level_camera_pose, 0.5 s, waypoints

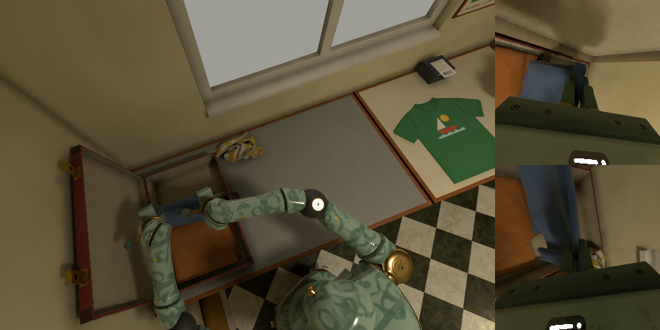R -237 847 254, -49 73 47, -27 -64 72, 8. L -424 841 192, -53 71 45, -26 -65 72, 10. Base. Camera 1110, -7 91 41, 100 7 0
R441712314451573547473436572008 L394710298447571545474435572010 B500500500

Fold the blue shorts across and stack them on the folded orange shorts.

R441718314451573548473435571006 L394716298446571546474434571006
